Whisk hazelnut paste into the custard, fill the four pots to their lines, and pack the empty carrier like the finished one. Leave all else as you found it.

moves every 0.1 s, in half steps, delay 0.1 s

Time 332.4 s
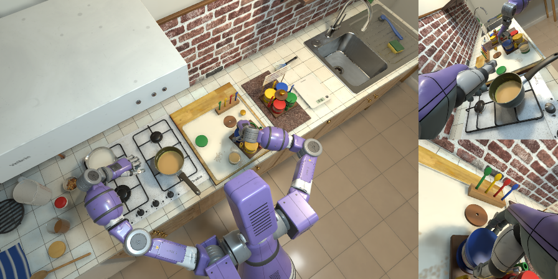C567 R553827397505600499487502599067t515507625i524588625m506588625r490543556e628786354 L419778326508600505433509426000t565405580i523420605m505416611r487421606e440750253

Rm499501500
Rt500499500i500502500m500502500
Rt500499500i500502500m500502500
Rt500498500i500504500m500504500
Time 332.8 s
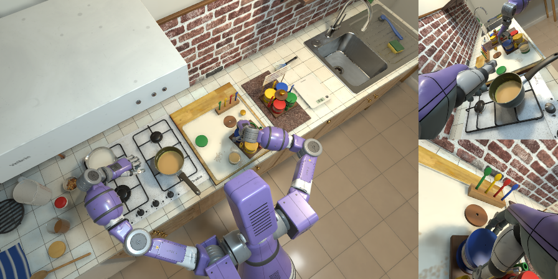C567 R553827397505600499487502599072t515503624i524590625m506590625r490543556e628786354 L419778326508600505433509426000t565405580i523420605m505416611r487421606e440750254

Rt500490499i500509500m500509500r500498504
Rt500492499r500497506
Rt500495500i500504500m501504500r500498507
Rt500500501i500499500m501499500r500499506
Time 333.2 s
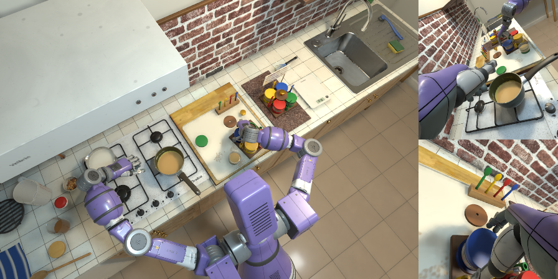C567 R553827397505600499487502599088t515496624i524599625m506599625r490541560e628786354 L419778326508600505433509426000t565405580i523420605m505416611r487421606e440750254

Rt500502501i500497500r500500505
Rm500498500
hold
hold
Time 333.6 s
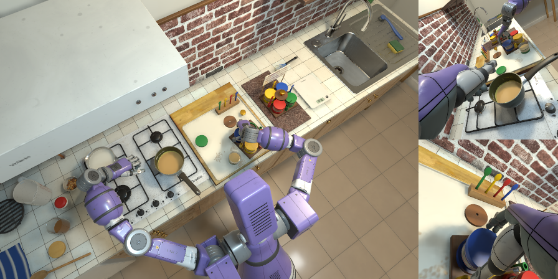C567 R553827397505600499487502599085t515497625i524596626m507597625r490541566e628786354 L419778326508600505433509426000t565405580i523420605m505416611r487421606e440750254

R496476499t500498500
R484456499500498500500t500499500
R452462498500490503500
R421486495500484503500
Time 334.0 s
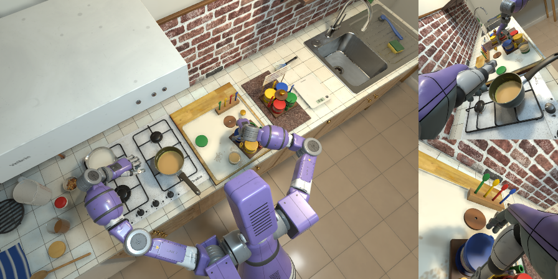C567 R551822397504600499486501599086t515496625i524596626m506596625r490541566e627784355 L420778326508600505433509426000t565405580i523420605m505416611r487421606e440750254

R401510493500480503500
R398526493500480503500e428512519
R398532493500480503500e427514515
R398530493500480503500e424512512
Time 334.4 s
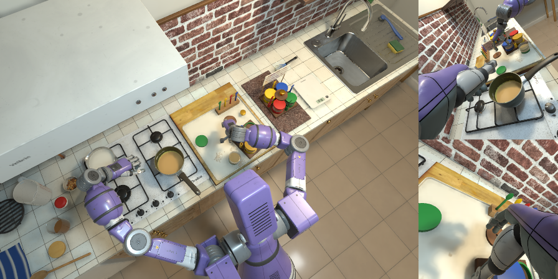C567 R531824396503600499472502596085t515496625i524596625m506596625r490541566e613786359 L419778326508600505433509426000t565405580i523420605m505416611r487421606e440750253

R398532493500480503500e422512508
R398532493501478504500
R401532493501480504500
R407536493500482503500
